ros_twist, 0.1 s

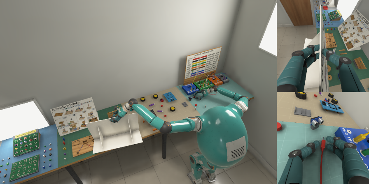R 565 -152 839, 33 80 -51, 92 -17 34, 17, tips 0 -17 145, 12 17 147, -12 17 147. L 287 850 1216, 15 77 -62, 98 -18 2, 0, tips 0 5 145, 12 -11 145, -12 -7 145. Base. Camera -692 878 2305, 73 -20 -66, -34 -94 -8

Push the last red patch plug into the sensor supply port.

right_twist: {linear: {x: 0.000, y: 0.000, z: 0.000}, angular: {x: 0.00, y: 0.00, z: 0.00}}
right_gripper: {position: 0.008}
right_thumb: {thumb_x: 0.000, thumb_y: 0.000, thumb_z: 0.000}
right_index: {index_x: 0.000, index_y: 0.000, index_z: 0.000}
right_middle: {middle_x: 0.000, middle_y: 0.000, middle_z: 0.000}
left_twist: {linear: {x: 0.000, y: 0.000, z: 0.000}, angular: {x: 0.00, y: 0.00, z: 0.00}}
left_gripper: {position: 0.000}
left_thumb: {thumb_x: 0.000, thumb_y: 0.000, thumb_z: 0.000}
left_index: {index_x: 0.000, index_y: 0.000, index_z: 0.000}
left_middle: {middle_x: 0.000, middle_y: 0.000, middle_z: 0.000}
cmd_vel: {linear: {x: 0.000, y: 0.000}, angular: {z: 0.00}}
